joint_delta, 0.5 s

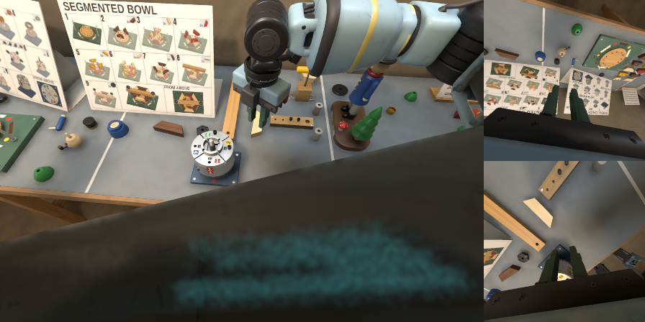R joints 100 36 -90 107 88 -88 -55, 437 -144 142, -1 1 -100, -81 -59 0, 22. L joints 147 77 -118 122 82 -72 25, 467 380 315, 58 -1 -82, 30 94 19, 21. Torso joints 493. Base. Head -15 60. Camera 111 -18 540, 48 -13 -87, -26 -97 0

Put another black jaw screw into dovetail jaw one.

R478584503408483520710500 L499500499500500500500500 B500500500
